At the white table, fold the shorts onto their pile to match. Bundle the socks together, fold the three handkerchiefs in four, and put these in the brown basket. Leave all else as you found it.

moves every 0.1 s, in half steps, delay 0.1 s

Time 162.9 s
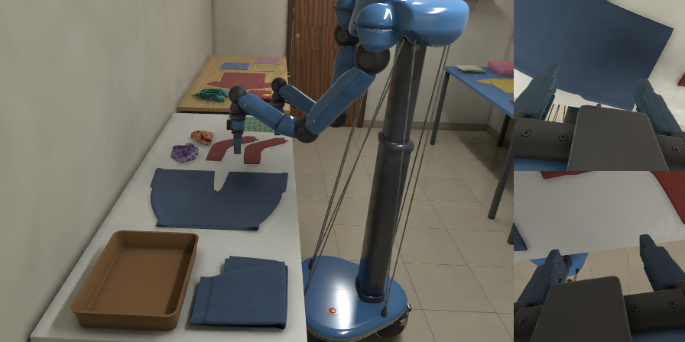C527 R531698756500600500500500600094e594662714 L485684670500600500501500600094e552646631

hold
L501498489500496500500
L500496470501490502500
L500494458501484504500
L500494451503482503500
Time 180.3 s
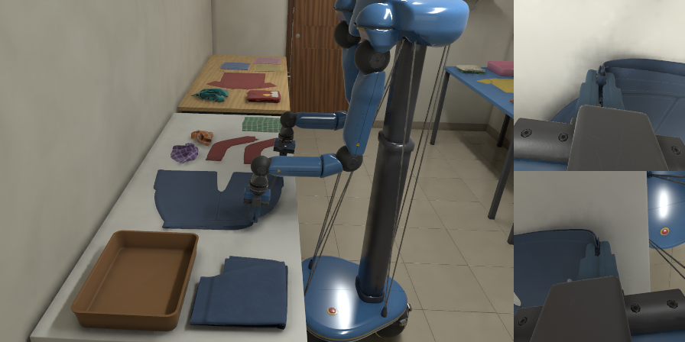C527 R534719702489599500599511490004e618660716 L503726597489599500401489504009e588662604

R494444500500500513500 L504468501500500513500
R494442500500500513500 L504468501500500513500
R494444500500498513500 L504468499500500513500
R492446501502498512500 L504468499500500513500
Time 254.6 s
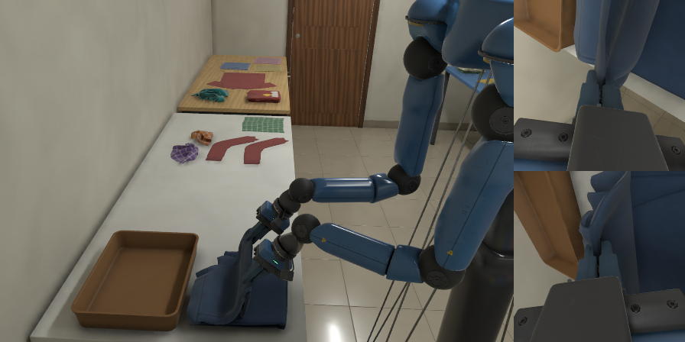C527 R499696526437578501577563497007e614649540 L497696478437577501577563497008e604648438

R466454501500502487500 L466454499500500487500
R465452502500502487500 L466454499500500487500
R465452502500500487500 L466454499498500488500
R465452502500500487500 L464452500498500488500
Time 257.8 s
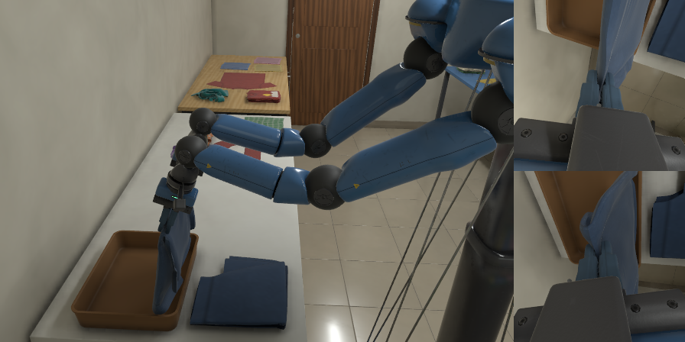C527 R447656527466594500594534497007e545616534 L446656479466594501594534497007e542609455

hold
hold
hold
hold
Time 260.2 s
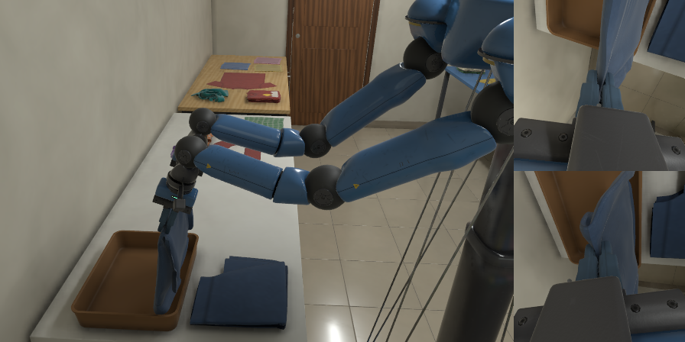C527 R447656527466594500594534497007e545616534 L446656479466594501594534497007e542609455

R490504501501500502500 L491504499499500503500
R479508501501500504500 L478508499
R475510502 L472508499499500504500
R475512502499500504500 L475510500
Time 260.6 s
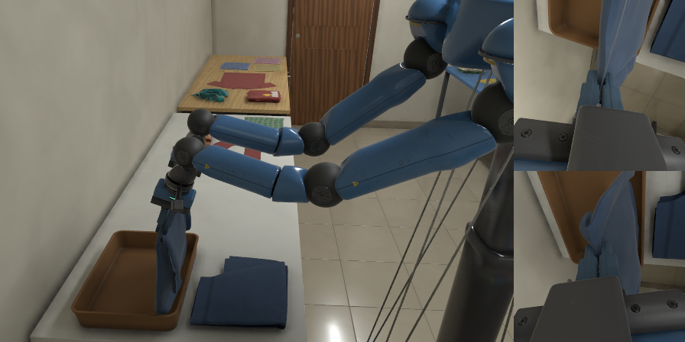C527 R445657527465594501594535497007e544614534 L443657479465594501594535496007e540607455

R479512501 L479514501499500504500
R485516501501502504500 L485516499
R494520502 L496520499
R504524501501500502500 L502522499
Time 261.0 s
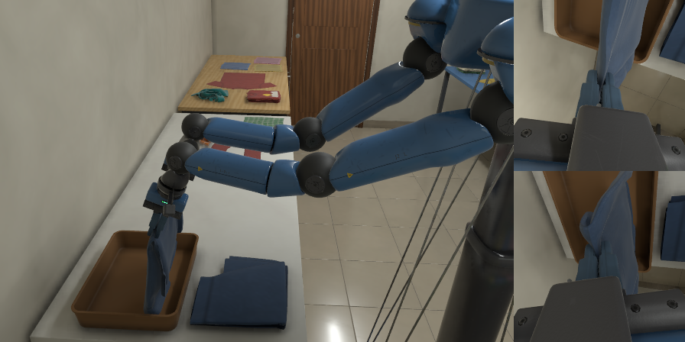C527 R440660527463593501593537497007e541611534 L438660479463593501593537496007e537602455

R511526501 L510526499
R515526501 L516526499
R523522500 L525522500
R532518500501500502500 L532518500499498503500
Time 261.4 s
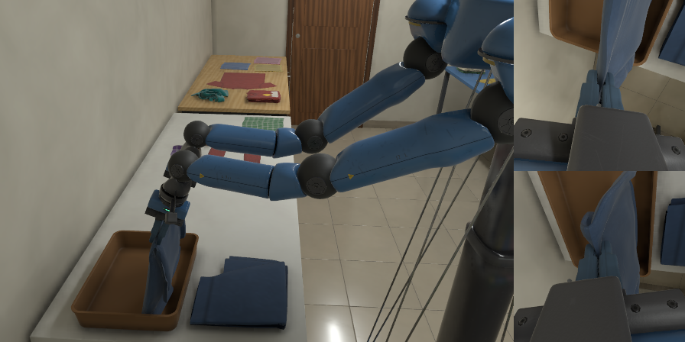C527 R441665527463593501593537497007e543613534 L440665479463593501593537496007e538604455

R536514500 L535514498499498504500
R539512502501500502500 L539512497
R540512501501500502500 L540512499
R540512499501500504500 L540512499499500503500
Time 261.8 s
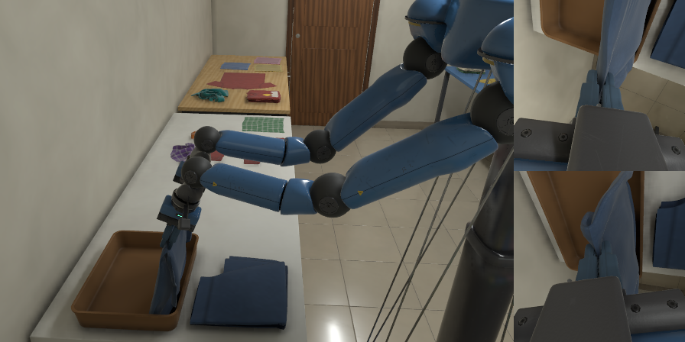C527 R448668527462592500592538497007e550621534 L447668479461592501592539497007e546615454

R540514499 L539512497
R540514501501502502500 L542514498501500502500
R540516501 L542516498501500502500
R542518500501500502500 L542518498499500503500
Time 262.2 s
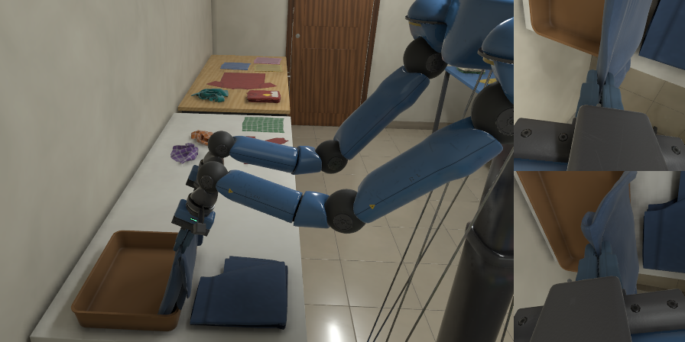C527 R457671527460592501592540497007e559629535 L455671479460592501592540497007e555624452

R540520501499500504500 L540520499499500504500
R538522500500500506500 L537522498499500504500
R538524500 L537524498499500504500
R538526500501500504500 L537526498499500504500
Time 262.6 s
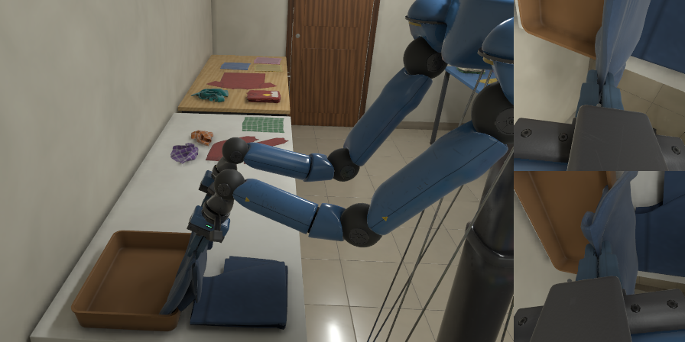C527 R465676527457591500590542496007e569636535 L464676478458591501590542497007e563632451

R538526500502500506500 L537526498499500504500
R538524500502500506500 L537524498499500504500
R536524500499500504500 L537526498499500504500
R534526501499500504500 L535526498500500506500
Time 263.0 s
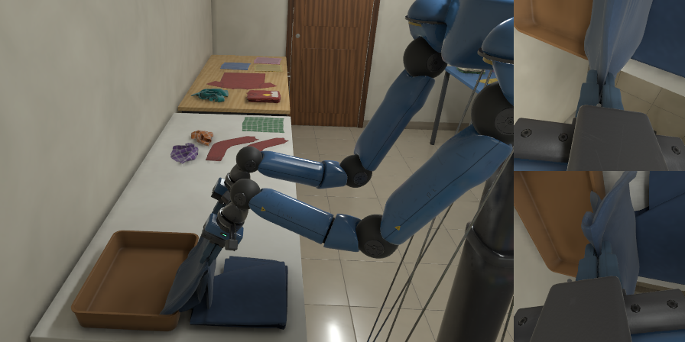C527 R473681527455589501589545497007e579641536 L472681478455589501589545497007e572638448

R532526502500502506500 L534526499498500507500
R532526500501502508500 L532526500498500507500
R532524500501500510500 L529524499501498508500
R530524500501500508500 L529524499501498508500
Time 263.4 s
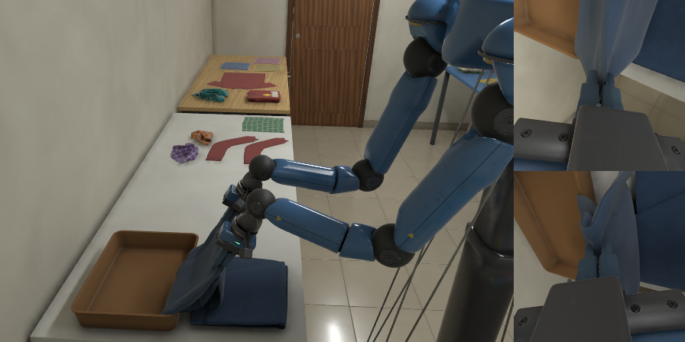C527 R480687527451587501587549496007e588645537 L479687478451587501587549496007e581642446

R528524501501500508500 L527524499499500509500
R528524501501500508500 L527524499499500509500
R527522499501500508500 L527522497500500506500
R525520500501500508500 L525520498500500506500
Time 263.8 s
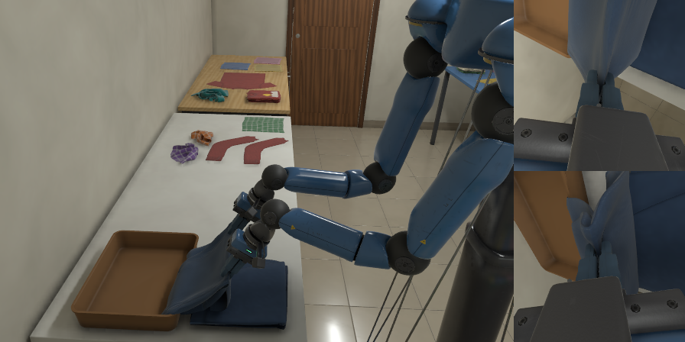C527 R486692527445584501584555497006e597647538 L485692478445584501584555497007e589645444

R523520500500500506500 L525520500498500507500
R523520500500500506500 L525522500498500507500
R523518500500500506500 L523520499500500506500
R523518500502500506500 L523518499500500506500
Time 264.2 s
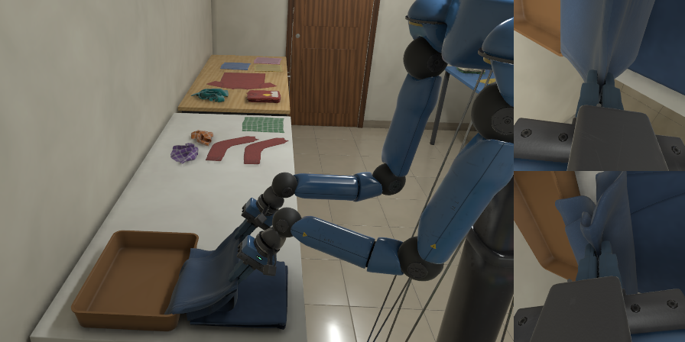C527 R491697527441581501581559497006e605648539 L490696478441581501581559497007e596647441

R522516501502502506500 L521516499500500506500
R521516499500500506500 L521518499500500506500
R521516499500500506500 L521518499500500506500
R519514500500500506500 L521516499500500506500
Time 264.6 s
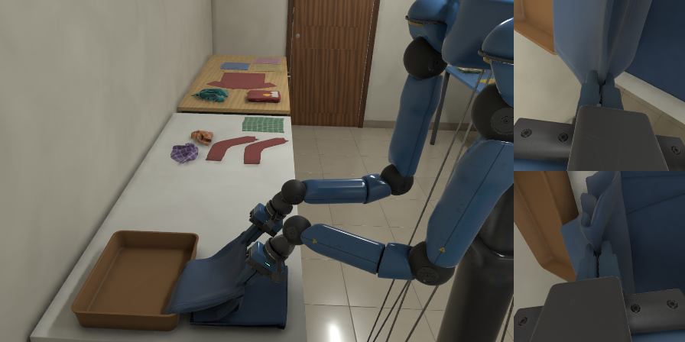C527 R496700527438578501578562497006e611649539 L494700478438578501578562497007e601648439

R513510502 L513508500
hold
L502500499
hold
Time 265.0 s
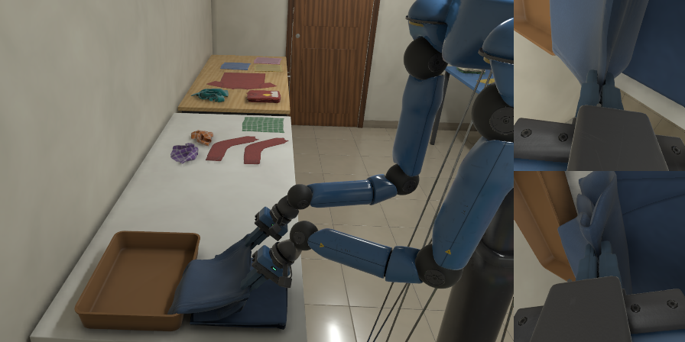C527 R499703527436577501577564497006e615649540 L497702478435576501576565497007e604648438

hold
hold
hold
hold
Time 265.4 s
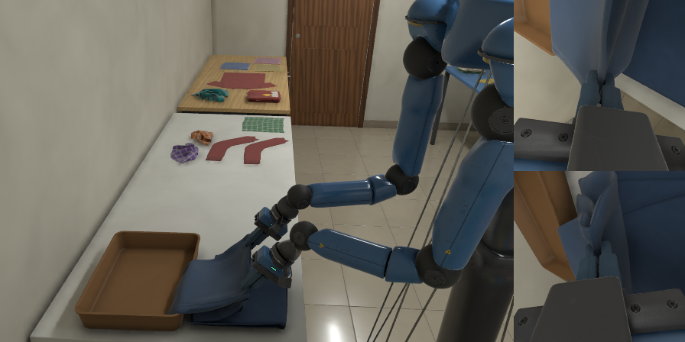C527 R499703527436577501577564497006e614649540 L497703478436576501576564497007e604648438

hold
R500498500
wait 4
R507502502501500502500 L506502498499500503500
R513506500501500504500 L512506498499500504500
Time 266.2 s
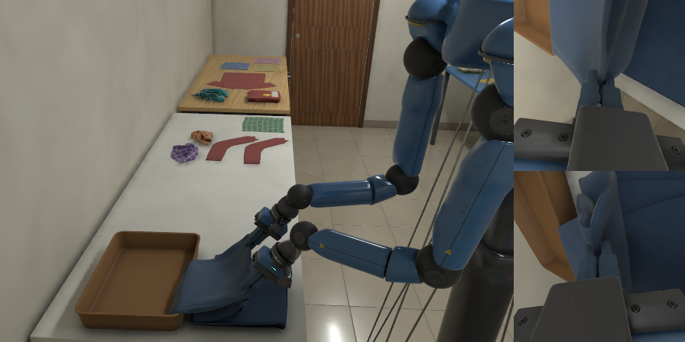C527 R499703527436577501577564497006e614649540 L497703478435576501576565497007e604648438

R517508500500502506500 L516508499499500504500
R517506500500502506500 L519508500499500504500
R519508500500500506500 L521508499500500506500
R519508500500500506500 L521508499500498506500
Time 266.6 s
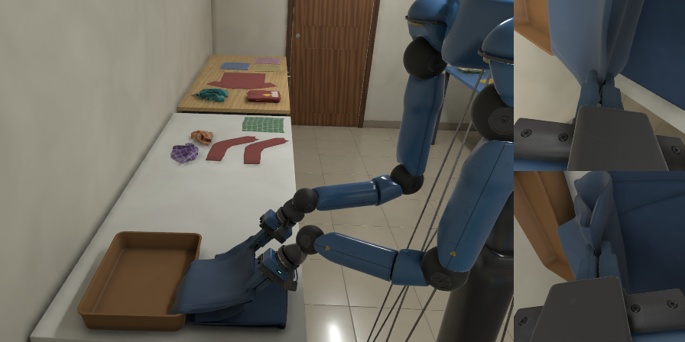C527 R502705526433574501574567497006e618649541 L500705478433574501574567496007e607648436

R522510501500500506500 L521510499500498506500
R522510501500500506500 L521510499500500506500
R521512499501500508500 L523512499500500506500
R523512500501500508500 L525512498501500508500
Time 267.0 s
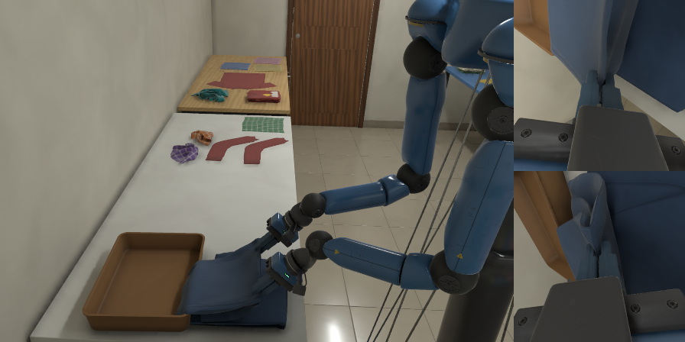C527 R506707526429571501571571497006e624648542 L505707478429571501571571497007e611649434

R525512500501500508500 L525512498501500508500
R525512500500500506500 L525514498500500506500
R523512500500500506500 L523514499500500506500
R522514501 L523514499499500504500
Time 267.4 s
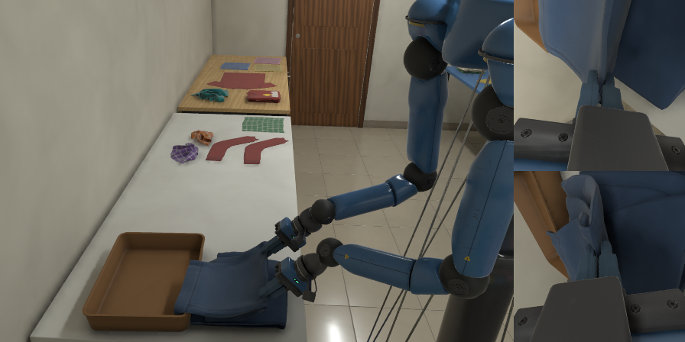C527 R512710526426567501567574497006e629648544 L510710478425567501567575497007e615649431

R522514501501500504500 L521514499499500504500
R522514501501500504500 L521514499499500504500
R519514500499500504500 L521514499499500504500
R517512500499500504500 L518512498
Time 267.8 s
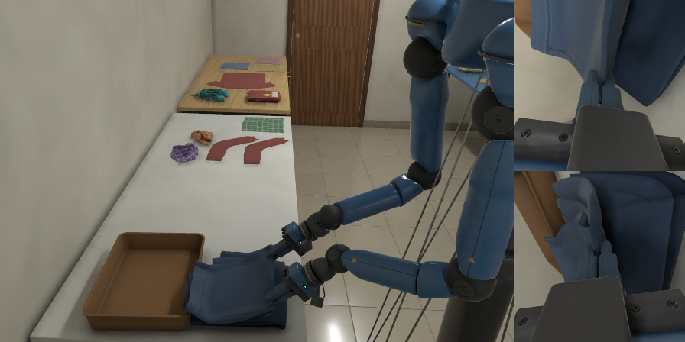C527 R516713526424564501564576497006e633647545 L515713478423564501564577497007e617649429

R517512500501500504500 L516510499501500502500
R517510500 L515510499499500504500
R515510501501502502500 L515510499
R513508500499502504500 L515510499
